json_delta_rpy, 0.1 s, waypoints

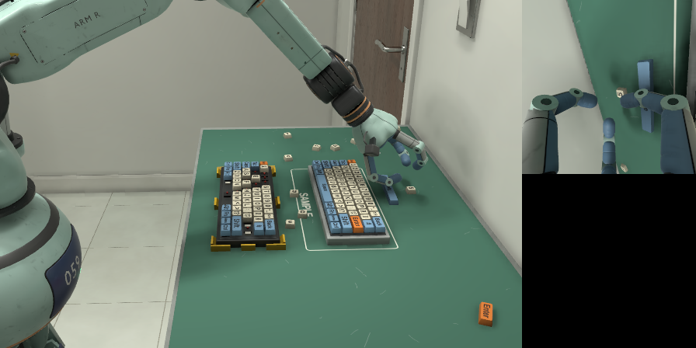R 710 251 56, 67 -10 -74, -50 68 -54, 36, tips 0 -26 133, 23 13 133, -22 13 132. Base. Camera 379 -752 540, 3 90 -43, 100 -4 0

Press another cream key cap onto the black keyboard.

{"arm": {"position": {"x": 2.0, "y": -0.1, "z": -1.1}, "rotation": {"roll": 7.8, "pitch": 1.9, "yaw": -10.9}, "thumb": {"thumb_x": 0.0, "thumb_y": 0.1, "thumb_z": 0.0}, "index": {"index_x": 0.2, "index_y": 0.0, "index_z": -0.1}, "middle": {"middle_x": 0.3, "middle_y": 0.3, "middle_z": -0.1}}, "base": {"forward": -0.3, "left": 0.2, "turn_left": 0.0}}
